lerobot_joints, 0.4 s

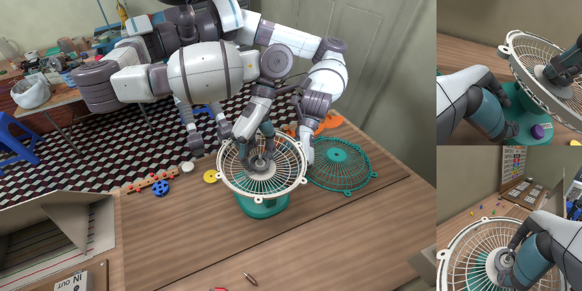R joints 138 18 -94 94 69 -115 153, 810 -5 977, 31 6 -95, 19 -98 -1, 29, tips 23 24 153, 23 89 154, 8 56 78. L joints 98 52 -65 107 77 -42 70, 791 65 858, -10 -79 -60, -99 2 15, 18, tips 21 -31 153, 23 -85 154, 9 -54 93. Torso joints 277. Base. Camera 1143 -180 1454, -67 14 -73, 35 93 -13
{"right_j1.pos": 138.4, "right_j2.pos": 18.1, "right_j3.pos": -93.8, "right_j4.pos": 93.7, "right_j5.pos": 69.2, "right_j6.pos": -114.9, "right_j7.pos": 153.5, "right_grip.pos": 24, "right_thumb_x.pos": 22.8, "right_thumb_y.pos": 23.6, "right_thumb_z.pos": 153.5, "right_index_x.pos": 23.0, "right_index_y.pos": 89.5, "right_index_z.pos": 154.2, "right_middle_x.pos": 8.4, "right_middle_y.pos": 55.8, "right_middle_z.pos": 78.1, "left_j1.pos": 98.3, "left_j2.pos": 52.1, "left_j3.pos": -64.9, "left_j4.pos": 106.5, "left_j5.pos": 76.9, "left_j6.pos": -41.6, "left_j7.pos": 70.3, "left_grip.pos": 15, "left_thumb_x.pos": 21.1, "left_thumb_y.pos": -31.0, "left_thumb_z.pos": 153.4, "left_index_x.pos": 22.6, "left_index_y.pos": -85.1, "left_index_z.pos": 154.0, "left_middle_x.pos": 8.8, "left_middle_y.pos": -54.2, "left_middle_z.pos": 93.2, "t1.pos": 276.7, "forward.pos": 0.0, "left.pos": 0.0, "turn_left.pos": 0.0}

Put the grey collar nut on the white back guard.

{"right_j1.pos": 143.1, "right_j2.pos": 14.5, "right_j3.pos": -100.0, "right_j4.pos": 88.1, "right_j5.pos": 78.7, "right_j6.pos": -115.3, "right_j7.pos": 162.5, "right_grip.pos": 12, "right_thumb_x.pos": 22.2, "right_thumb_y.pos": 35.0, "right_thumb_z.pos": 151.7, "right_index_x.pos": 23.7, "right_index_y.pos": 79.4, "right_index_z.pos": 152.9, "right_middle_x.pos": 8.5, "right_middle_y.pos": 55.4, "right_middle_z.pos": 78.5, "left_j1.pos": 99.0, "left_j2.pos": 52.1, "left_j3.pos": -65.6, "left_j4.pos": 106.3, "left_j5.pos": 76.7, "left_j6.pos": -42.6, "left_j7.pos": 71.3, "left_grip.pos": 22, "left_thumb_x.pos": 21.2, "left_thumb_y.pos": -30.8, "left_thumb_z.pos": 153.4, "left_index_x.pos": 15.6, "left_index_y.pos": -100.4, "left_index_z.pos": 156.0, "left_middle_x.pos": 8.7, "left_middle_y.pos": -54.2, "left_middle_z.pos": 93.3, "t1.pos": 270.9, "forward.pos": 0.1, "left.pos": 0.0, "turn_left.pos": 0.0}
